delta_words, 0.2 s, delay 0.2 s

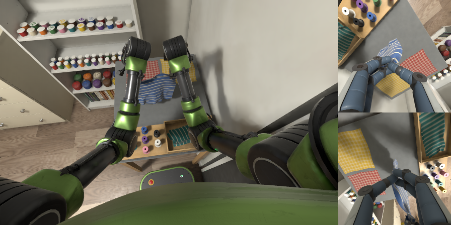R 23 609 516, 1 100 0, -2 0 -100, 0, tips 0 -3 142, 12 5 145, -12 7 143. L -167 612 491, -1 100 1, -77 -1 64, 0, tips 0 -5 139, 12 -15 145, -12 -5 143. Base. Camera 902, 0 90 44, 100 0 0

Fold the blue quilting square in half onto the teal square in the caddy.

R up 3t500522486i500479489m500484492 L up 2t500482487i500521491m500515492 B500500500
